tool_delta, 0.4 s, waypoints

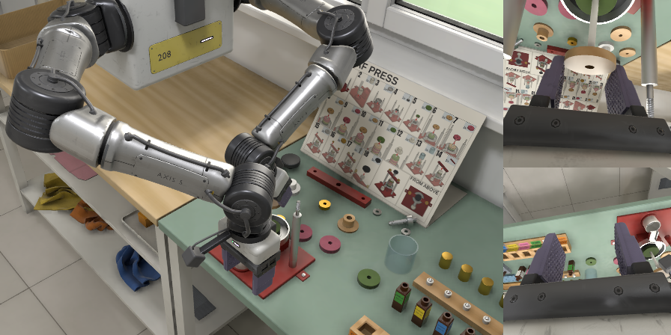R 8 746 646, 0 100 0, -68 0 73, 60. L 64 821 937, 31 86 41, -80 0 60, 51. Base. Camera 994, 1 63 78, 100 -2 0

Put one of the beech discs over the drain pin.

R500500500 L513501522500500500490 B500500500
